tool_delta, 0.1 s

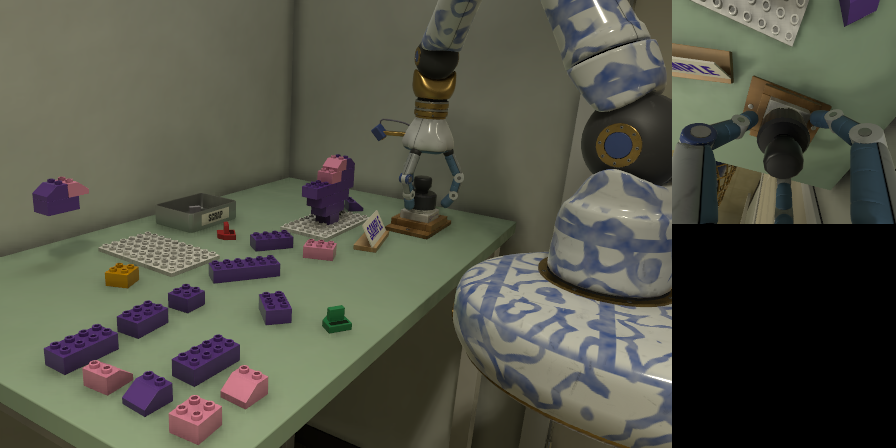R 175 266 1049, 0 100 1, 64 0 77, 68, tips 0 -41 147, 36 21 146, -36 21 147. Base. Camera 323, 2 30 95, 100 -5 0

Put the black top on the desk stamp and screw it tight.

R500501500500500444499i500500500m500500500 B500500500
